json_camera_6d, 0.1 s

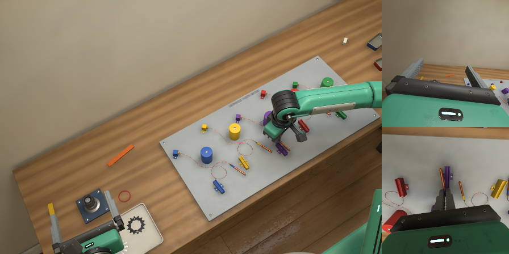R 294 38 1316, 7 50 87, -73 62 -29, 5. L -233 176 820, -40 -62 67, 90 -39 18, 110. Base. Camera 2018, -7 -50 -86
{"right": {"position": [0.294, 0.038, 1.316], "rotation": [0.678, 0.612, -0.407, -0.731, 0.617, -0.292], "gripper": 0.005}, "left": {"position": [-0.233, 0.176, 0.820], "rotation": [-0.143, -0.679, -0.720, 0.904, -0.386, 0.184], "gripper": 0.110}, "base": [0.000, 0.000, 0.000]}

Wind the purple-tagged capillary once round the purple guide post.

{"right": {"position": [0.297, 0.043, 1.313], "rotation": [0.678, 0.620, -0.395, -0.733, 0.616, -0.290], "gripper": 0.000}, "left": {"position": [-0.233, 0.176, 0.820], "rotation": [-0.142, -0.678, -0.721, 0.904, -0.385, 0.185], "gripper": 0.110}, "base": [0.000, 0.000, 0.000]}
